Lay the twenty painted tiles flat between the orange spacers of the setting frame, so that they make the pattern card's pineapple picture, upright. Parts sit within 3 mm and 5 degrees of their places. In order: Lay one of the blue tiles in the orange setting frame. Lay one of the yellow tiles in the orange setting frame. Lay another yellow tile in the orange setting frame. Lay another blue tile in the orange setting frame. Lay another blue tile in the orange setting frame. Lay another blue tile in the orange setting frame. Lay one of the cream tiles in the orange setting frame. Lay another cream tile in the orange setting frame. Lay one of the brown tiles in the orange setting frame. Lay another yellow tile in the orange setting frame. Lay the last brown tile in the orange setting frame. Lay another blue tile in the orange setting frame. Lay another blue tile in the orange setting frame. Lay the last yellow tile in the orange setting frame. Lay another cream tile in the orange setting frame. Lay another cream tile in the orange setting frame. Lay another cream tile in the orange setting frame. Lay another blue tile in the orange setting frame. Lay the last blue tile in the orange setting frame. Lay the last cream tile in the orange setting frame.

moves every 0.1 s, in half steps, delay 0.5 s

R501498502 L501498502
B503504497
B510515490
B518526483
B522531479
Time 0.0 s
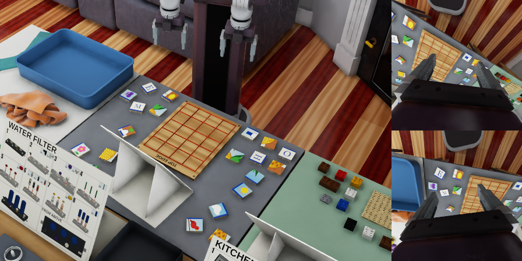C545 R488788658500600500597500476094e486664678 L546779630500600500597500476094e558661661

B519528481
B511517489
R493498511 B507506495
B511504493
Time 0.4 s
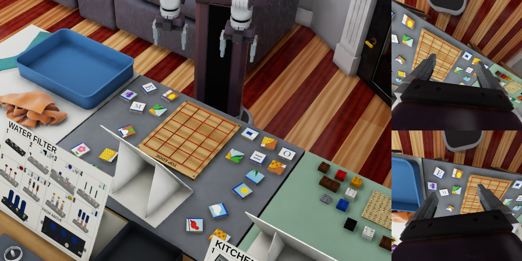C545 R489788655501600500596499473094e489664674 L547779625500600499596499473094e561661655

B521508487
B531512482
B541516476
B550520471
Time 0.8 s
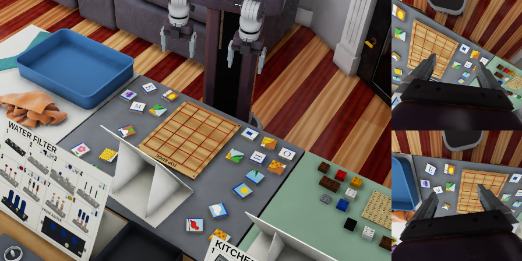C545 R495788647500600501595501469094e493664668 L552779615499600500595501469094e564661646

B556523467
B559523465
B560523465
B560523465
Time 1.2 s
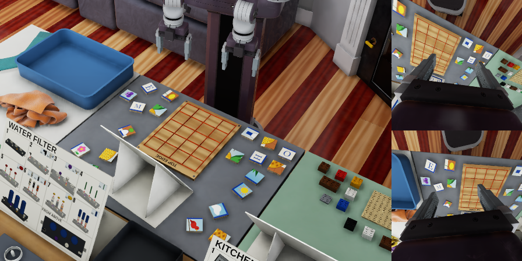C545 R491788637500600500593500464094e492664657 L546779603500600499593500464094e561661631

B557522466
B552520470
B545518474
B537515478
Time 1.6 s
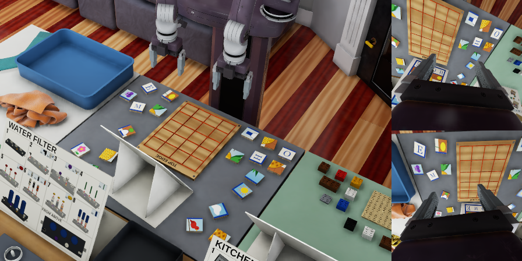C545 R484788615500600500589500455094e487664636 L535779575500600500589500455094e553661603

B526511484
B516507490
hold
hold
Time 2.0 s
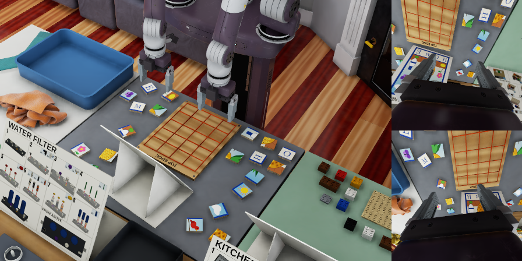C545 R475788596500600500585500447094e481664617 L523779552500600500585500447094e544661578

R494500502500500500468 L498498497500496500468 B500500500
R483504493500498500500 L496504481500492500500
R465516478500496500500 L490520455500486500500
R453528472500494500500 L489536439500480500500
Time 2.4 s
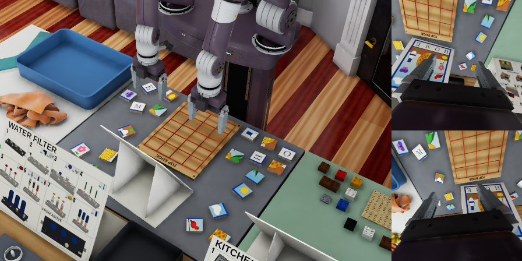C545 R472788590500600501583500444094e478664611 L518779544500600500583500444094e540661570

R446542472500494500500 L488550435500476500500
R445552475498494501500 L488560435500474500500
R445560475498494501500 L488570435497474500500
R444568473498494501500 L490580434497476500500
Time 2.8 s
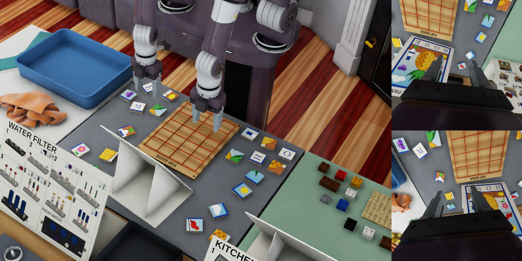C545 R468789589500600500584500445062e475666609 L517781540500600500586500449062e539664566

R444578473500494503500 L488592432498476501500
R444586473500494503500 L488602432498474501500
R446592472497494502500 L488608432496474501500
R447596474497494502500 L490614434496476501500
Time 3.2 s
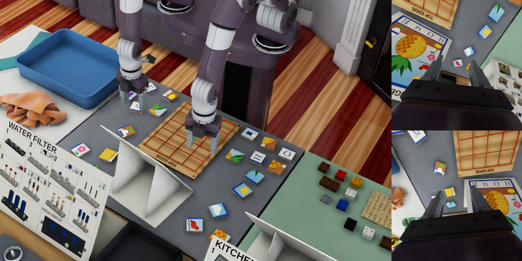C545 R457800582501600501586499449062e466678603 L514794525500600501594500466062e535677554

R452588478498494501500 L489606444497478502500
R460578482498496501500 L491592453497482502500
R473552487 L495562469497488502500
R487526495 L500532486
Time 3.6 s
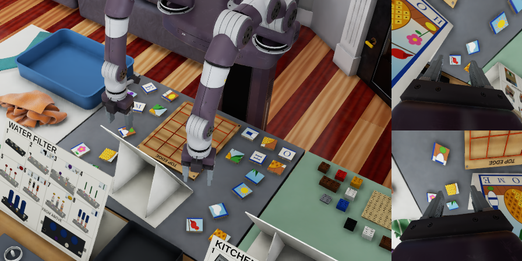C545 R446817577501600501588500453062e458692598 L512813512501600502598500482062e532695545

R496508498 L499510496497498500500
R501500502498498501500
R501498502 L500498500498500501500
hold
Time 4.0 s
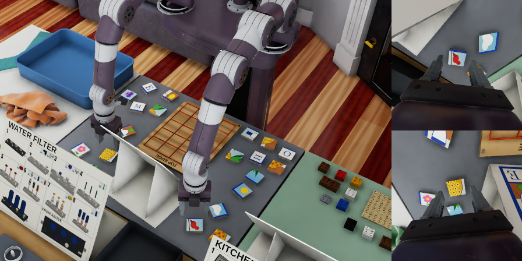C545 R436836572501600501590499456062e450715596 L509836499500600501600500498062e532726539

L501498502
hold
hold
hold
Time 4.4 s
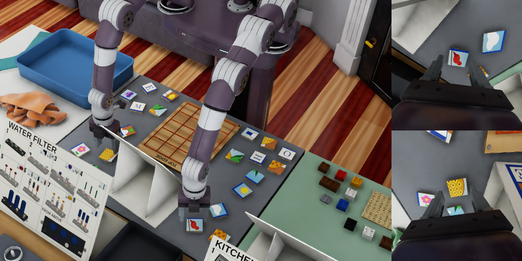C545 R435837571500600500590499456062e450717596 L509837498500600500600500499062e533729539

hold
R501496502 L501496502
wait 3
L504516502
L506532501
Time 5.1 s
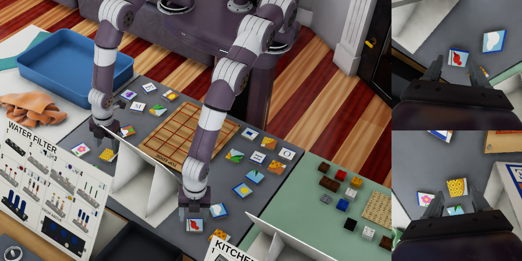C545 R435837571500600500590500456062e450716596 L509837498500600500600500499062e533728539

L506534501
L504526502
L504516502
L501506502
L501500502
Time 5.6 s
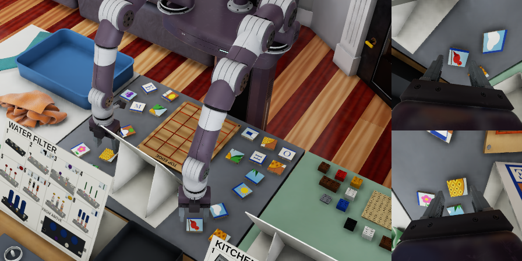C545 R435837571500600500590500456062e450716596 L510840498500600500600500499062e533732539

L501498502498500501485
L501498502
hold
hold
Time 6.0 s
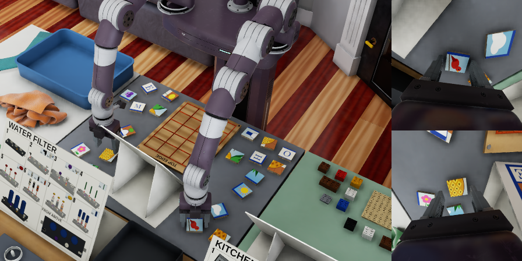C545 R435837571500600500590500456062e450716596 L510845498500600500600500499062e534737540

L502496503
L501480504500502500496
L504462509500506500500
L512454533500528500500
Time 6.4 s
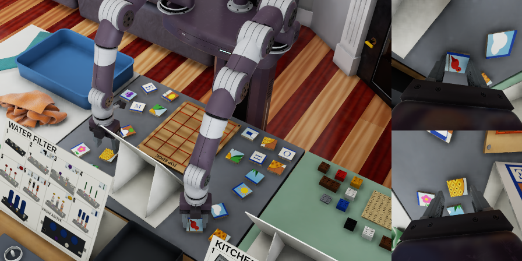C545 R435837571500600500590500456062e450716596 L510845498500600500600500499050e534737540

L521456561502552499500
L528464583502570499500
L529478600502580499500
L527488606502586499500
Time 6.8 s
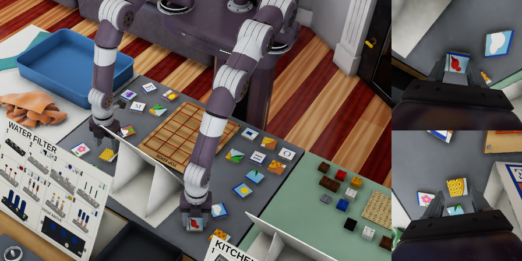C545 R435837571500600500590500456062e450716596 L510841499500600499600500496050e533732539

L522494607502588499500
L515498607502586499500
L510500606502586499500
L505502607502586499500
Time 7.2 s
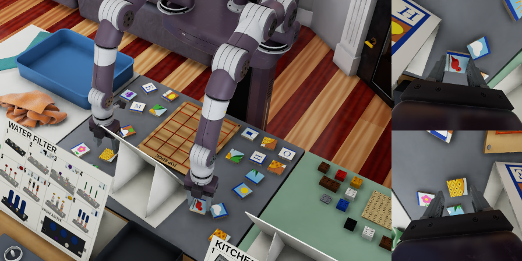C545 R435837571500600500590500456062e450716596 L516835515499600499587500450050e532715542

L501504608502586499500
L495504607500586500500
L493504603500584500500
L489504591502574499500
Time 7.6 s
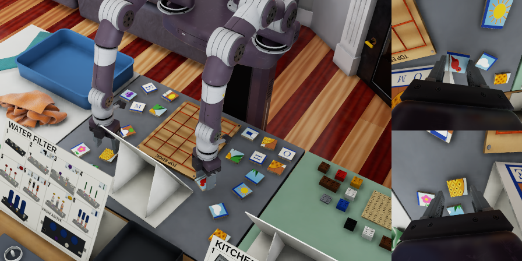C545 R435837571500600500590500456062e450716596 L519834538500600499538499408050e527709549

L487502575503562500500
L492500550501542502500
L496500525501522502500
L500500510
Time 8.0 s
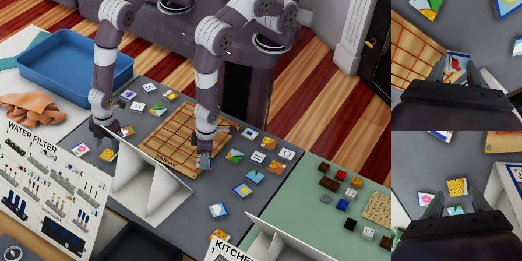C545 R435837571500600500590500456062e450717596 L518835561500600499475499403050e519709562

L500498503
hold
hold
hold
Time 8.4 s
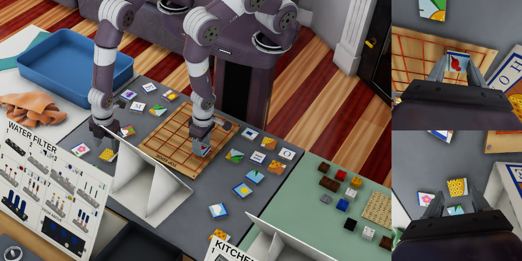C545 R435837571500600500590499456062e450717596 L516836573500600500444500417050e513709571

hold
hold
hold
R503518500 L505514504
R504534499 L506528505498502501500
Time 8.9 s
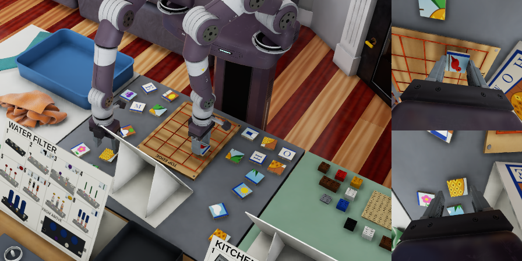C545 R435837571500600500590499456062e450717596 L515836573500600500444500417050e513709571

R503536498501502502500 L505528504
R503528498 L505522504
R503516500498500501500 L504512502
R501506502 L501504502
hold
R501498502500500500485 L501500502500500500510
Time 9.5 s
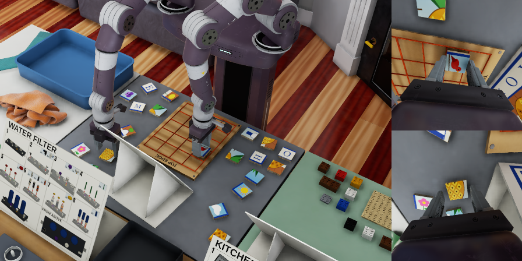C545 R435843571500600500590500456062e451723595 L516841573500600500443500418050e513714571

L501500502500500500507
hold
hold
R503496500 L502496499
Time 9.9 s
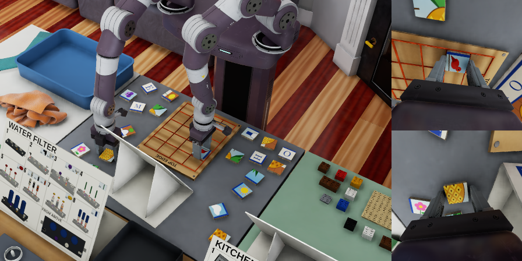C545 R435846571500600500590500456062e451725595 L516843574500600500443499418050e513716571

R504480502500500500496 L503486498500498500500
R509462506 L503476490500494500505
R534454520500502500500 L508472463500480500500
R562456535500504500500 L510472429500466500500
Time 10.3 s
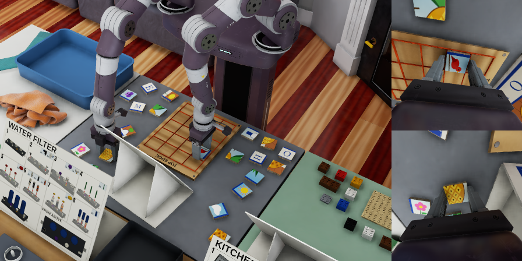C545 R435846571500600500590500456050e451725595 L516843574500600500443500418057e513716571

R585468543502504499500 L516478402500452500500
R599480545502504499500 L519488388500444500500
R596490542502506499500 L515494391500446500500
R587496536502506499500e561492503 L513498402500450500500e530504432
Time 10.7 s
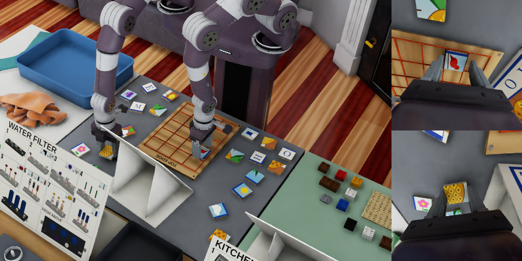C545 R438839573500600499589500455050e452717595 L517839570500600500449499414062e515712568

R589500535 L513498402500450500500e528508436
R599500532500504500500e538500495 L518500394500446500500e540516447
R609500528500506500500 L520502383499442498500
R616502525501506502500 L520504377499440498500
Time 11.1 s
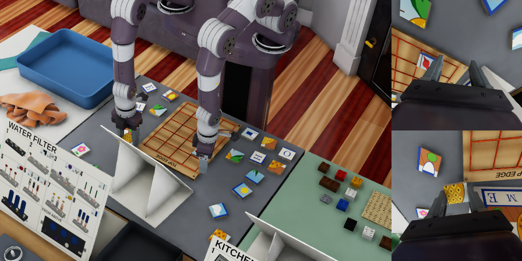C545 R457834581500600500588500452050e462709593 L520835547500600500485500401062e526709554

R612506523500506500500 L520504380497440500500
R612506516500506497500 L517504380497440500500
R605506509500506497500 L515504386497444500500
R594504504 L514502399497450500500
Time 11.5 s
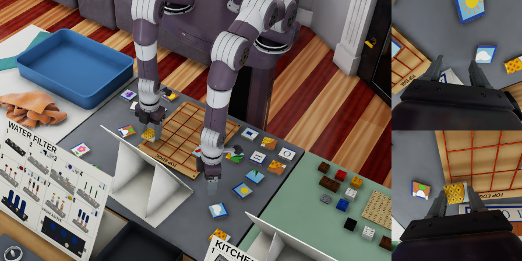C545 R479835588500600500586500449050e479708592 L523836523500600501525501403062e534712541

R573502502500502497500 L511502423497462500500
R542500500499502498500 L504500458497478500500
R517500500499502498500 L500498483497490500500
R506500501e486506549 L499498496499496498500
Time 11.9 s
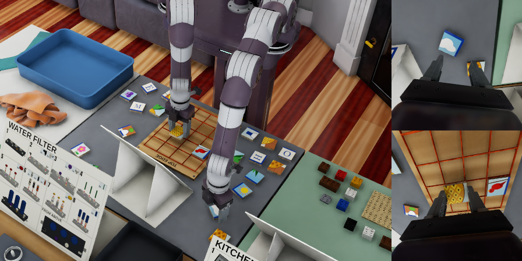C545 R503836591498600500583502445050e503709592 L527837497500600501564501423062e543723534

Re480506558
Re483504552
Re485504548
hold
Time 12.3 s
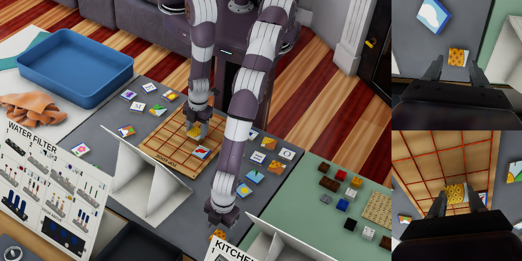C545 R513836592499600500583501444050e513710594 L529837485500600500578500437062e546732533

hold
hold
hold
hold
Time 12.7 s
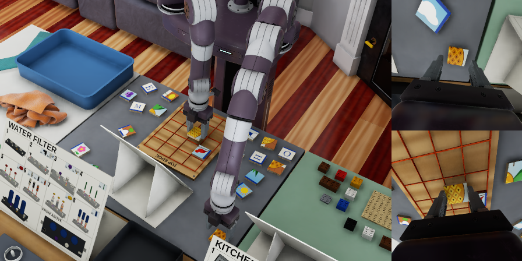C545 R514836591499600500582501443050e512710595 L529837485500600500578500438062e546733533

hold
hold
R498500504
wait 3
R502512506499500498500 L500514503
R501524509 L502532503498500501500
R501524509 L502534503
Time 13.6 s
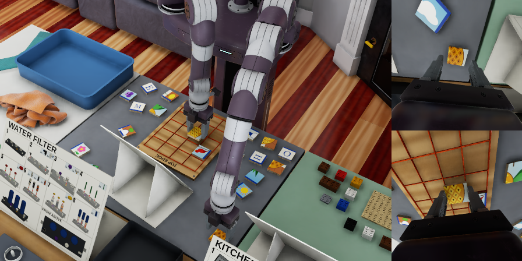C545 R513837592499600500582501443050e512710595 L529837485500600500578500438062e546733533

R500520507 L502524503
R501512504 L500514503
R500504503
L500500503
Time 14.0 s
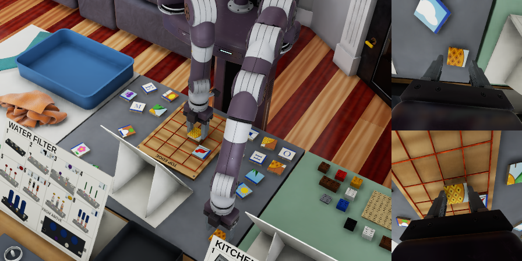C545 R514840592500600500582500443050e513713595 L529841485500600500578500438062e546737534

R498498501499500498510 L500498503500498500484
R498498501500500500507
hold
hold
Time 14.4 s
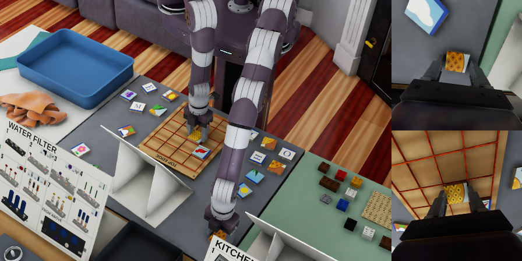C545 R514843593500600500583500444050e513716595 L529845485500600500578500438062e546742535

R500498503 L501494504
R500486503 L499480506500502500500
R492474503499500498505 L497464510500508500500
R471468504500498500500 L491456536500528500500
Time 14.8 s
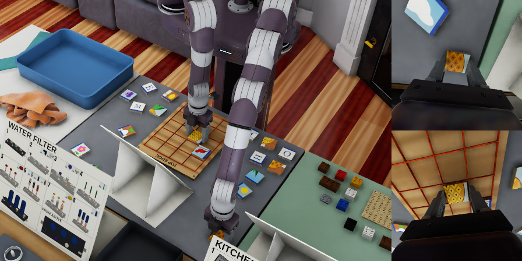C545 R514843593500600500583500444057e513716595 L529845485500600500579500438050e546742535

R449468504500496500500 L483458569500550500500
R432476504500494500500 L477468592500568500500
R419486504500492500500 L475478606502578499500
R416494506501492502500 L474488612502582499500
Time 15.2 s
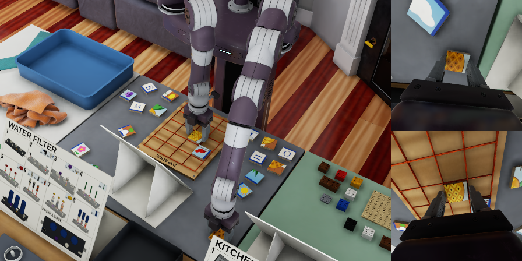C545 R514841593500600500583500444057e513715595 L529843486500600500578500437050e546739534

R415496504500494503500 L474496615502586499500
R415498502500494503500 L474498615502586499500
R416500503500494503500 L474498612502584499500
R415500504500492503500 L474498612502584499500
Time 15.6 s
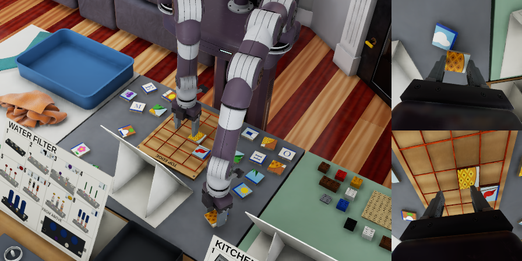C545 R499835593501600500585499447062e498708594 L525835504499600499539499408050e540718537

R414498503500492503500 L474500615503586500500
R416498503501494502500 L474500612503584500500
R416500503501494502500e425502509 L475500613500586500500
R416502503498492501500 L475502613500586500500
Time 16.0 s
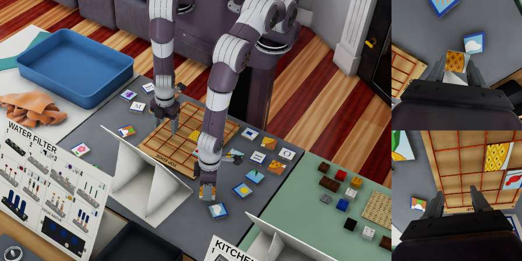C545 R480835594501600500587499451062e480708596 L519835528500600499477499403050e530711545

R415502502498492501500 L477504612500586500500
R415502502501494502500 L476506611500586500500
R412500501501494502500 L473504610500586500500
R413500498501494502500e448510530 L475504609503584500500
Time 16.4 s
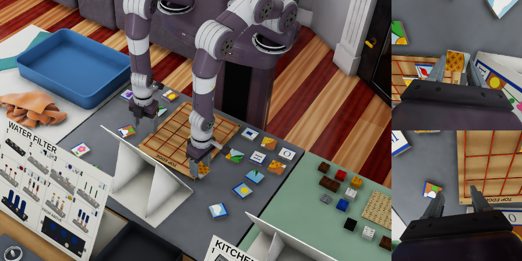C545 R462835594501600500590499456062e463708599 L513835552500600500423500436050e519709558

R414500497500494500500e479508522 L476504608503582500500e444508594
R423498499498494501500e464514533 L479502598503574500500
R438500503498494501500 L481502580503562500500
R460500502 L488502553503542500500
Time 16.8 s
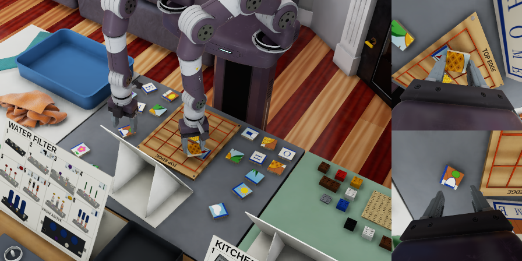C545 R443835595500600500592500461062e448709602 L507836577500600498400500495050e507709578

R480498500501498502500 L494500526501522502500
L500500510
hold
hold
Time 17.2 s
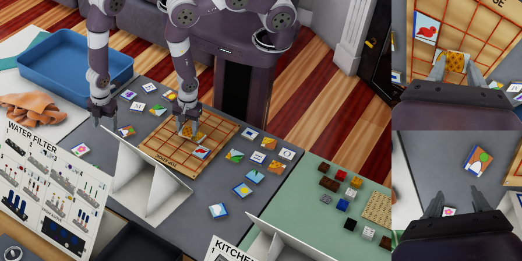C545 R427836595501600499594499465062e440712609 L502837598500600499412501548050e499710597

hold
hold
hold
R504496499
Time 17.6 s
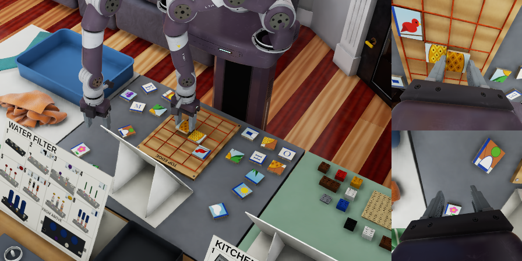C545 R424836595500600500594500466062e439712610 L501837601500600499417500556050e498710601

L503500500
hold
hold
L502498499
hold
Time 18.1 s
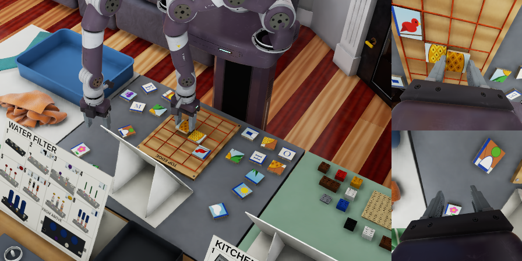C545 R424836595500600500594500466062e439712610 L501837601500600499417500556050e498710601

hold
hold
hold
L503508500
L503518500
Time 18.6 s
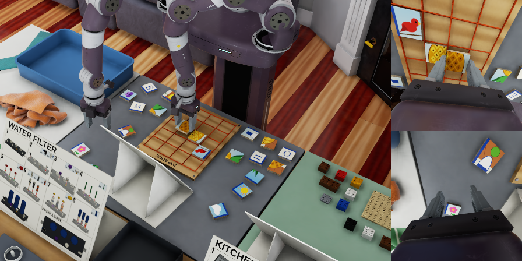C545 R424836595500600500594500466062e439712610 L501837601500600499417500556050e498711601

L500520500501502502500
L500514500
L503508500
hold
hold
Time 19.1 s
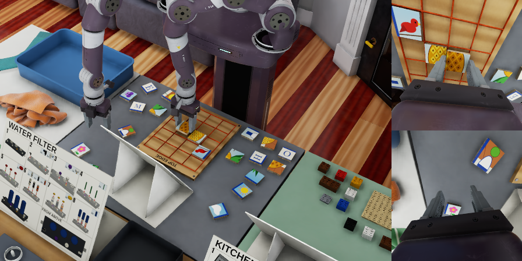C545 R424836595500600500594500466062e439712610 L501838601500600499417500556050e498711601

L500498500500500500510
L502500499500500500507
R502498499 L503498500
R502498489 L504488499500498500500
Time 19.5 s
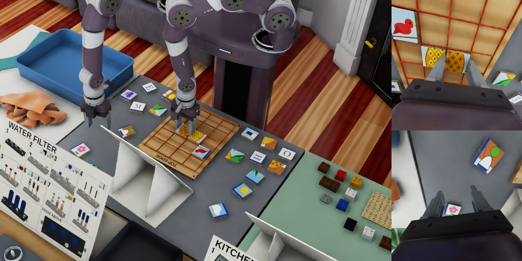C545 R424836595500600500594500466062e439712610 L501842601499600500418499557050e498715600

R501498474 L507478493500496500505
R497500448 L523476471500484500500
R493500424 L542476445500470500500
R493502414 L556482423500458500500
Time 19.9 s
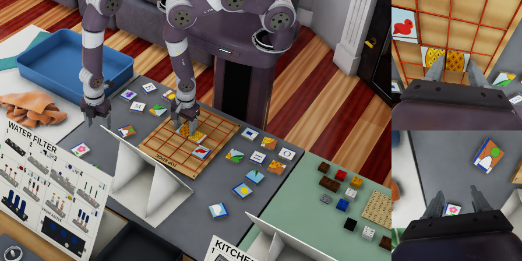C545 R424836595500600500594500466062e439712609 L501842601499600500418500557057e498715600

R493502411 L566488411500452500500
R493502411 L570494408499450498500
R493504414 L573498409499450498500
R493504424 L570500408499450498500
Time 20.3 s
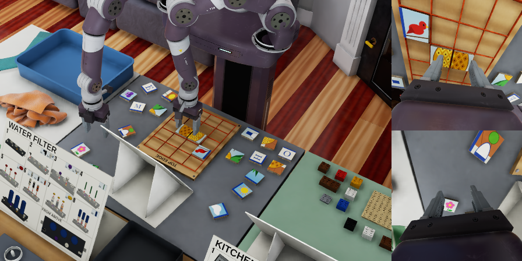C545 R423836584500600500594500466062e442715605 L506837594499600500411499546062e500711593

R493502436 L570500408498450497500
R497500458 L570502408498448497500
R500500480 L568504410497448500500
R500500493 L567506408497450500500
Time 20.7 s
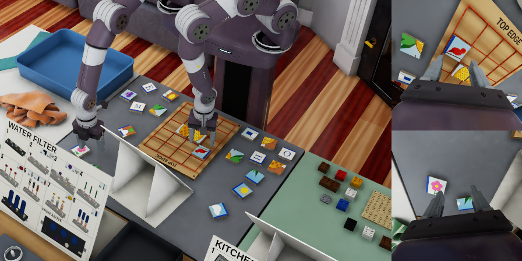C545 R422837567500600501594500466062e445722599 L518835577499600501401499516062e508710574

R500498500498500501500 L567506408498450497500
L560504418498456497500
L550502432499464498500
L533500457499476498500
